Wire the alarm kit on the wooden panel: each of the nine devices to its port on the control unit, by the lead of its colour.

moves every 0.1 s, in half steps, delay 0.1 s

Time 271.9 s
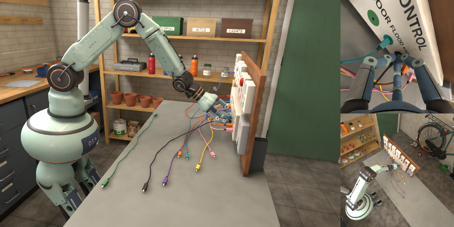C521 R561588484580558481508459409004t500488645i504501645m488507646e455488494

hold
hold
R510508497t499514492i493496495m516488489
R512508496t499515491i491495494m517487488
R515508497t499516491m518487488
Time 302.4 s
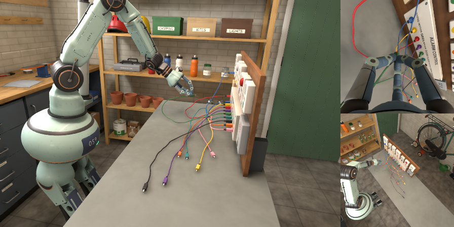C521 R522581546579562494524460411001t500490646i503502645m490507647e433473518

R452558480500494500500
R460554482500494500500
R466552483501496502500
R471550486501496502500
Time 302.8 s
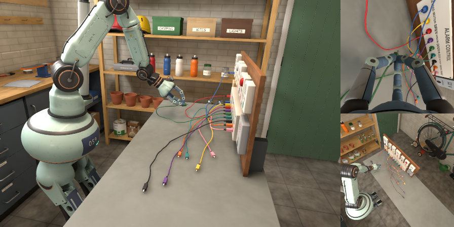C521 R512593542579562498528461412001t500490646i503502645m490507647e437476520

R475546489
R481540491500498500500t500499501i501500502m500499500
R487536495t500502499i499499500m504497498
R489532495t500503498i498498498m505496497
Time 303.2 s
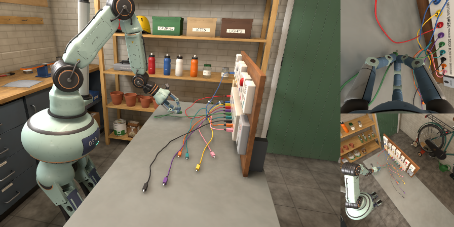C521 R508603540579562499530461413002t500489647i503502646m490507647e442481523

R493526497t500501500i501500501m501499500
R496522498t500504499i497498499m504497498
R499516498i496497498m505497497
R500510500t500505498
